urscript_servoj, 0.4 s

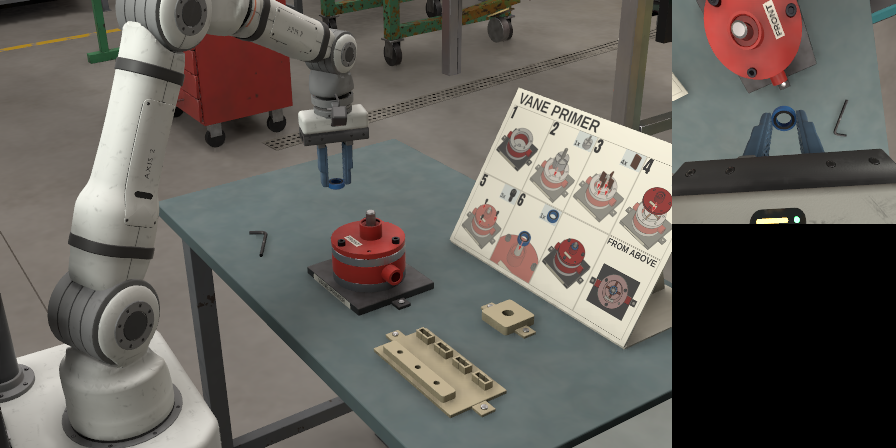R joints -26 20 98 0 62 131, 525 226 1007, 0 1 -100, -96 27 0, 28. Torso joints 439. Camera -119 -1048 1632, 40 80 -45, 88 -47 -4
servoj([-0.4505, 0.3504, 1.7147, 0.0069, 1.0741, 2.2884])
rq_move(190)
set_torso([0.439])

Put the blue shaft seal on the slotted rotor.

servoj([-0.2812, 0.2953, 1.7708, -0.0012, 1.0845, 2.1143])
rq_move(255)
